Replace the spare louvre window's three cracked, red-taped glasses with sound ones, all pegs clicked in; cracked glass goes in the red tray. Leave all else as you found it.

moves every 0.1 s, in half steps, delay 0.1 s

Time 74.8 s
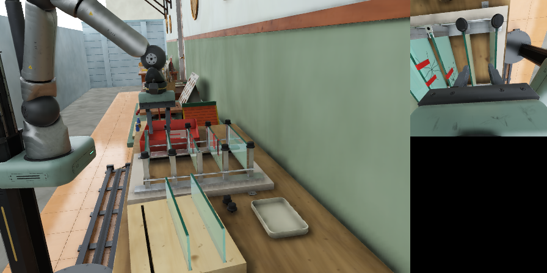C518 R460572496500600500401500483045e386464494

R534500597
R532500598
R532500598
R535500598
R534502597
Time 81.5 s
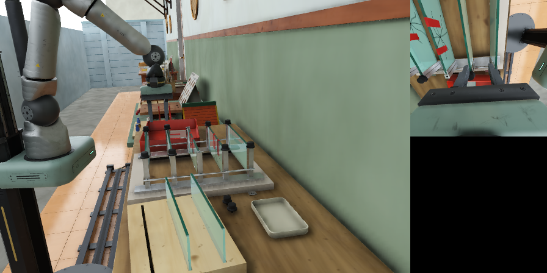C518 R457572526500600500401500483045e386463503

R587502444
R587500444
R584508449
R572528453
R555548466
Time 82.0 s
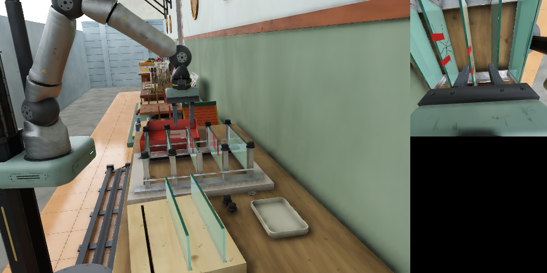C518 R482576510499600500401499484045e403472495

R528564482
R509566496
R499550502
R497530501
R500512500
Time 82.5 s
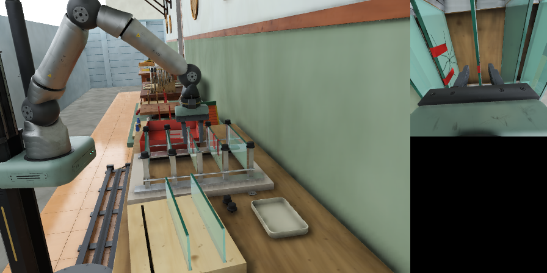C518 R484589509500600500401500483045e412478492

hold
R500500500
R500500500500500500460
R500500500500500500460
R500500500500500500460
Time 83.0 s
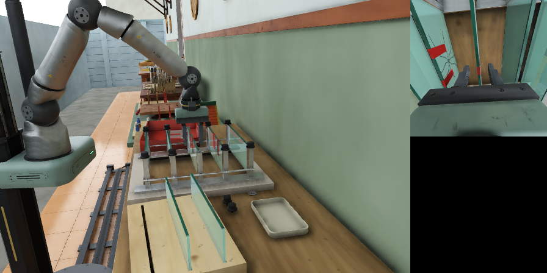C518 R484589508500600500401500483012e412478492

R500500500500500500488
hold
hold
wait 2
R500472500
R500440500
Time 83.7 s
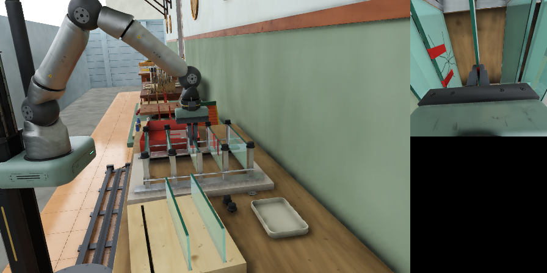C518 R484587508499600500401499483005e411478493

R500414500
R500402500
R500398500
R498402506499500497500
R495422527501500491500
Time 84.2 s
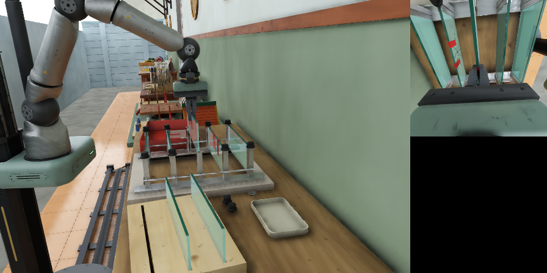C518 R484562509501600500401500483005e400470495

R488446556502502485500
R481476583502502478500
R478496599504502472500
R473506606505502470500
R473506606504504472500
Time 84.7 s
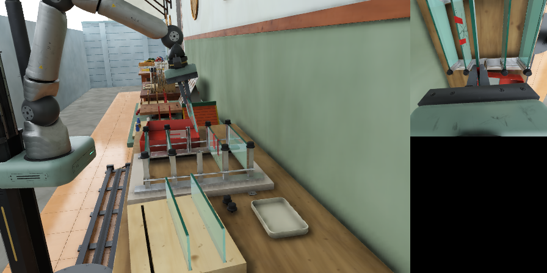C518 R479556532523597502404523486005e386463505

R474506604504504472500
R476506605505502470500
R474504604505502470500
R474504604504504472500
R474504604504504472500
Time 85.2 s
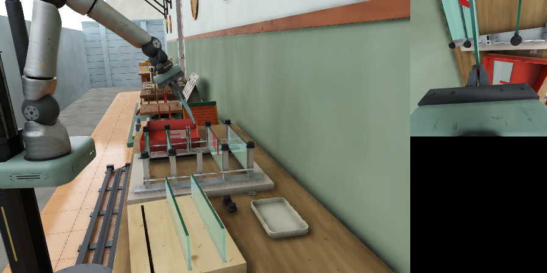C518 R472558561549587504414550490005e379460515

R474504604505502470500
R476504598505502473500
R479502586506502475500
R485500561505502482500
R490500539503502488500
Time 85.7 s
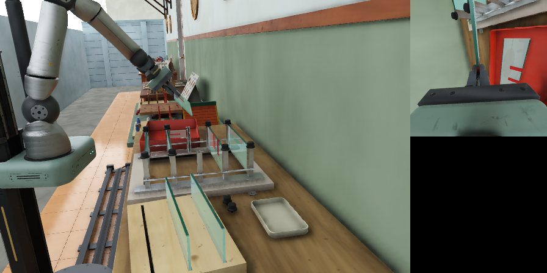C518 R467559585569573505428569494005e381462526

R495498518
hold
hold
hold
R496516514499500497500
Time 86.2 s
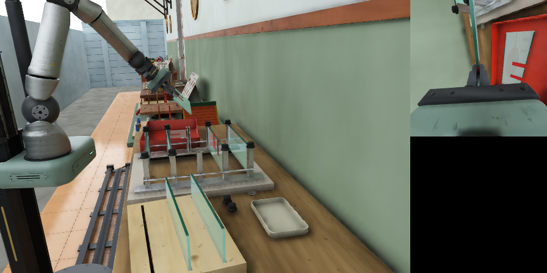C518 R466559588570571506429570495005e382463527

R490536531
R486556548e548526537
R484566556500500500500
R483572558
R482574555
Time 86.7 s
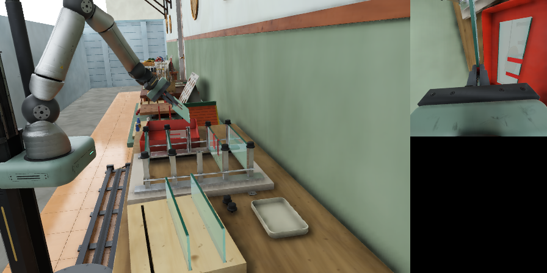C518 R462575600571571505429571495005e394470538

R486580541
R491584525
R495574511
R499558502
R498538499
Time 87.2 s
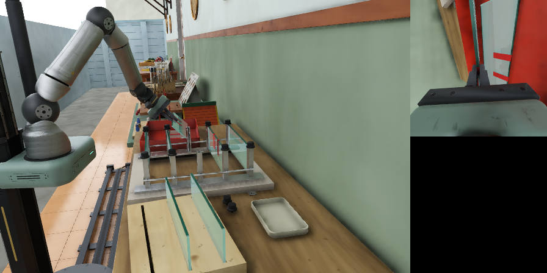C518 R461597607571571505430571495005e405482551

R498522499
R499510497
R501506498500500500540
R500502500500500500540
R500500500500500500540
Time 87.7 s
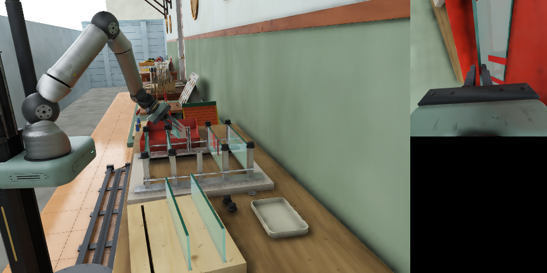C518 R461600607570571505429571495054e406485553

R500498500500500500540
R500498500500500500540
R500498500500500500527
hold
hold
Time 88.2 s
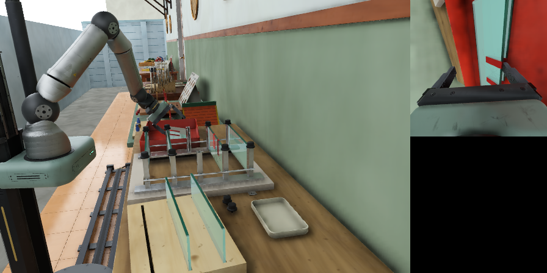C518 R461600607570571505429571495110e406484553

hold
hold
R485500498
R471496498
R471470498
R477444495500500500460
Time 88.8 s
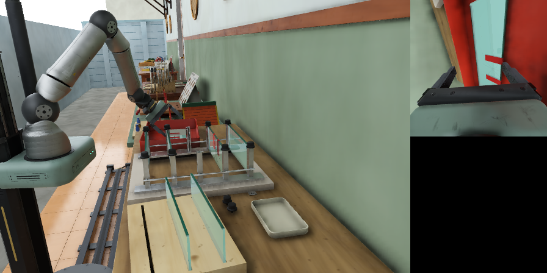C518 R456595606570571505429571495110e403482552

R488426478498500503460
R499420457497500508460
R509432433500498512475
R514450414498496515500
R518458407497496517500
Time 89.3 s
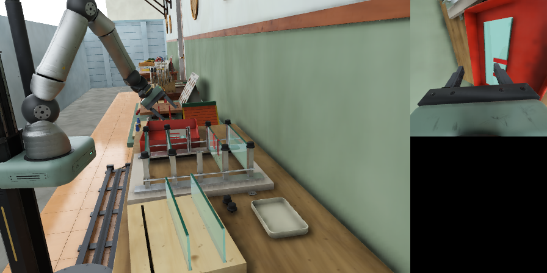C518 R457577590563577505423563492049e390467534

R516458406497496517500
R518458405497496517500
R518460405497496517500
R518464405497496517500
R514470403497496517500
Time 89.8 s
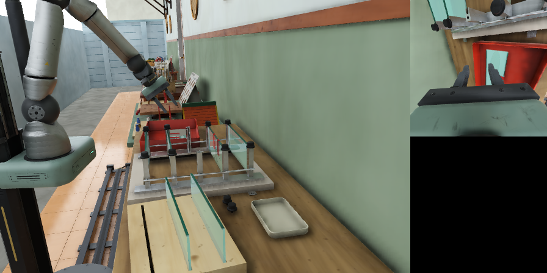C518 R461567566551586506415551488045e376460518

R514478400497496517500
R510488398495496516500
R508496397495496516500
R507502396497496517500
R505508394498496515500
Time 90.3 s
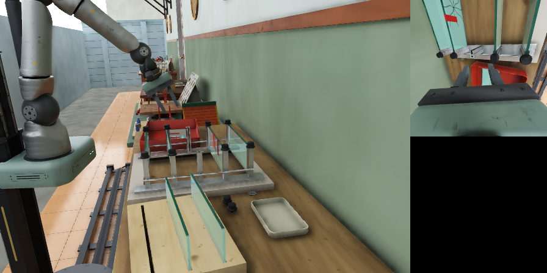C518 R463564537537593504409537484045e370459511

R504510396496496514500
R504508396496496514500
R505508394498496515500
R503508393498496515500
R503510393496496514500
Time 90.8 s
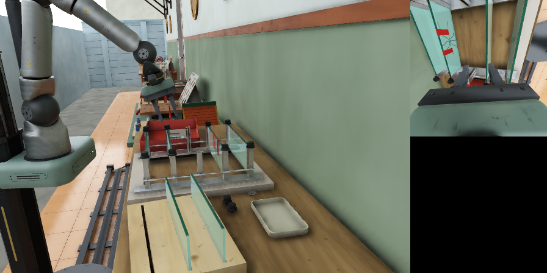C518 R464567505523597504405523479045e375460505

R505508394496496514500
R505508394498496515500
R505508394496496514500
R507508396496498514500e534518450
R504508396496498514500
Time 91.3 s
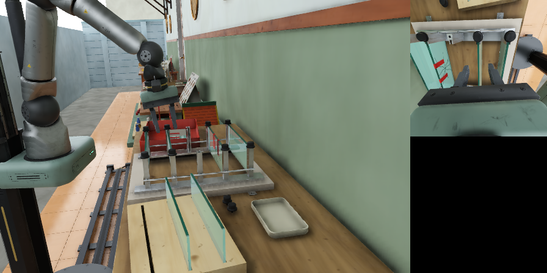C518 R466569475509600501403509476045e384463493

R505508394496496514500
R507508396497496512500
R506508397499498509500
R506508404500500504500
R506506416
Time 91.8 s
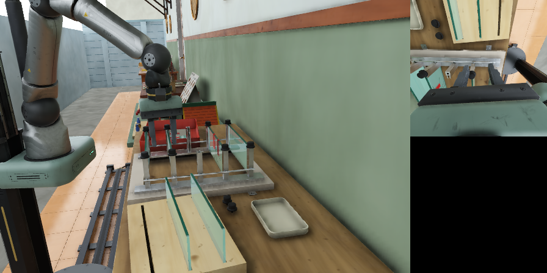C518 R467571447500600501404500474045e392470480

R507506440
R502504463
R501500484
hold
R501500498
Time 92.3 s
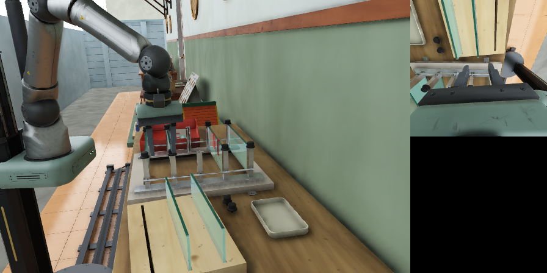C518 R467572440500600500404500474045e394473475

hold
hold
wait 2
R508510476
R516522449
R522532424
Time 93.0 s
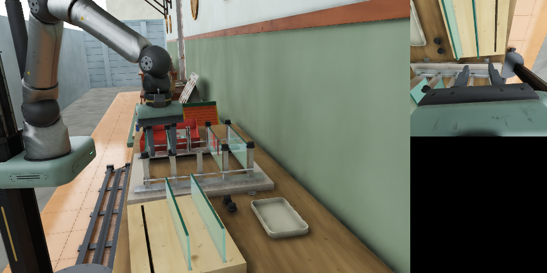C518 R469574435500600500404500474045e396476471

R526536414
R528544411
R527550413
R521554426
R516554441
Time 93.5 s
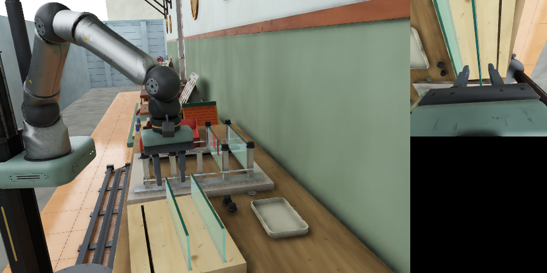C518 R475585413500600501404500474045e406493456

R510546466
R504534486
R502516497
hold
hold
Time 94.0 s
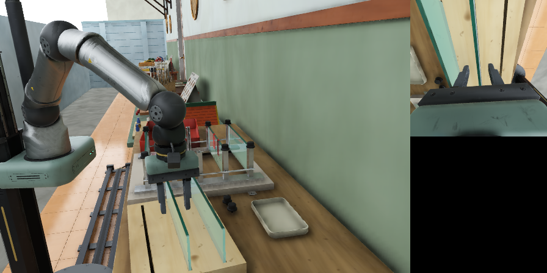C518 R477594406500600500404500474045e409499453

R499498502499500502460
R500500500499500502460
R500500500500500500473
R500500500
hold
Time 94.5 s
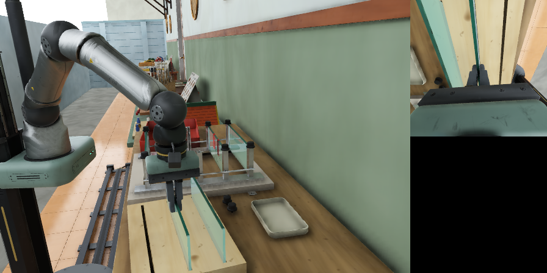C518 R477594407500600500404500474005e409499453

hold
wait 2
R500474500
R500448500
R500426504
R498416511
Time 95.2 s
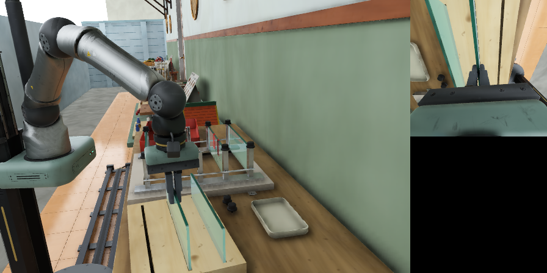C518 R477582407500600500404500474005e407495455

R495404518
R492400528
R492402542
R494412555
R500438575500502500500
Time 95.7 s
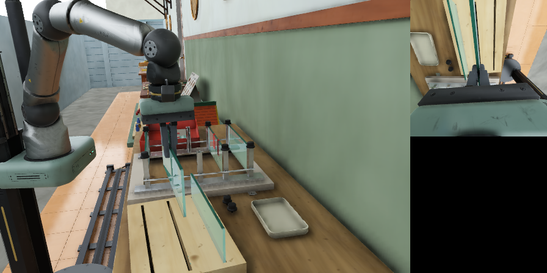C518 R475557419500600500403500474005e400483464

R506466596
R509486605500502500500
R509496605500504500500
R508500607500504500500
R508498607500502500500
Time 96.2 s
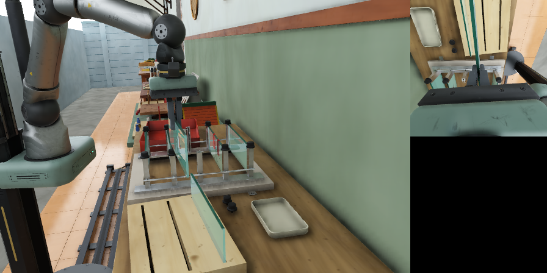C518 R478555448500600499403500477005e397473478

R510498608500502500500
R511500606500504500500
R509500605
R509498605502502501500
R508498607502504501500
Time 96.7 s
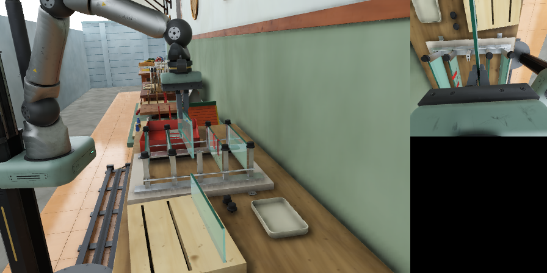C518 R481555475500600499402500480005e396469489

R510498608
R510500608500502500500
R510502603500504500500
R509510591
R507518571
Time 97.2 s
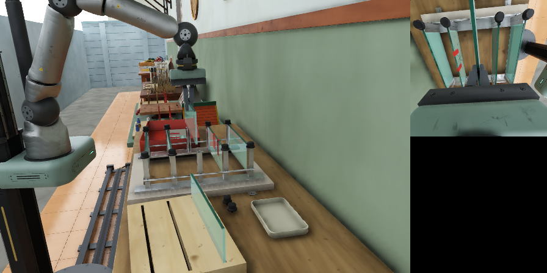C518 R483557503500600499401500483005e398469498

R503524540501500498500
R500522514
R500514500
R501506498
hold
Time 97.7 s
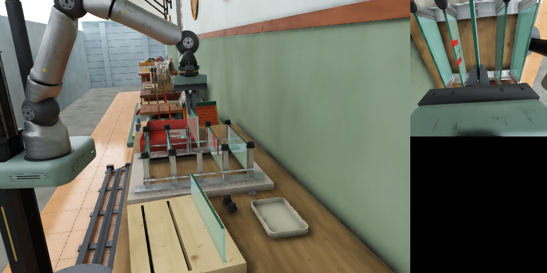C518 R484562509500600500401500483005e400470499

hold
R500510500
R498520499
R498522499
R500516500
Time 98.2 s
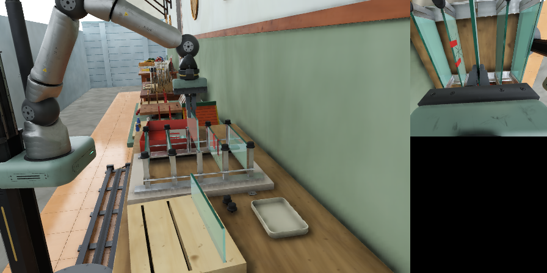C518 R484566508500600500401500483005e401470499

R500508500
hold
hold
hold
R499520502
R499542502
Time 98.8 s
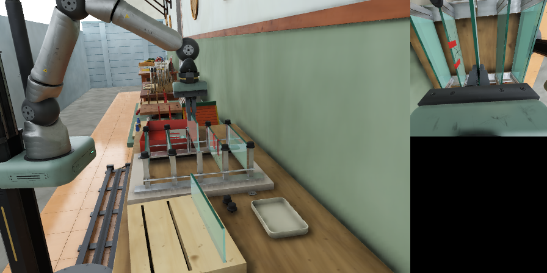C518 R484567508501600500401501483005e403471499

R500560500
R500566500
R500562500502502501500
R500552500
R498538499500500500500
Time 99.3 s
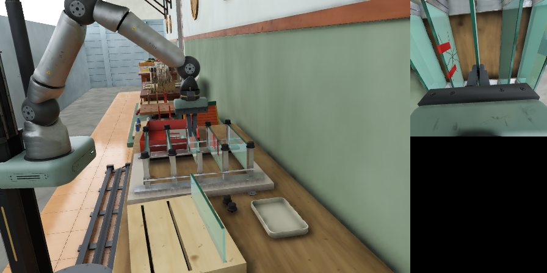C518 R484586508500600500401500484005e410476497

R500522500
R500508500
R500502500
hold
hold
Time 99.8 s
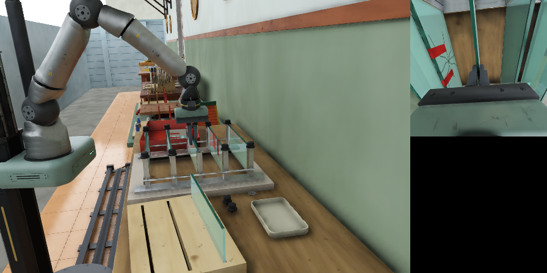C518 R484589508500600500401500483005e412477497

R500502500500500500539
hold
hold
hold
R500486500
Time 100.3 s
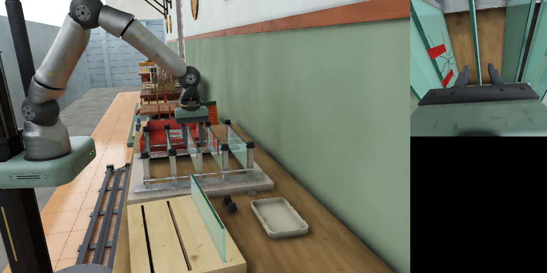C518 R484589508500600500401500483044e412477497

R500460500
R504436493
R516422479
R533434459
R551466438
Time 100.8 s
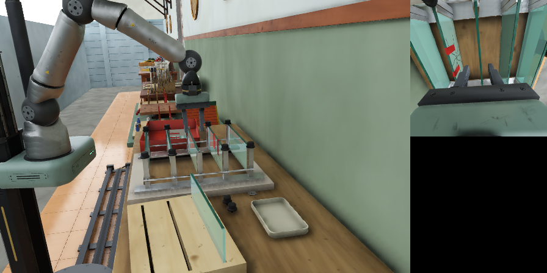C518 R488573504500600500401500483044e407474496

R563492422
R567500417
R565500420
R562504424
R552516433
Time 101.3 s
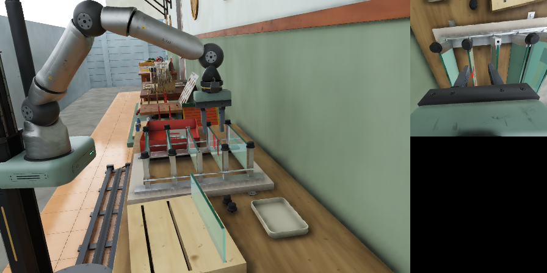C518 R505572482500600500401500483044e419486487

R535536456
R519544477
R508538491
R501522498
R499510502
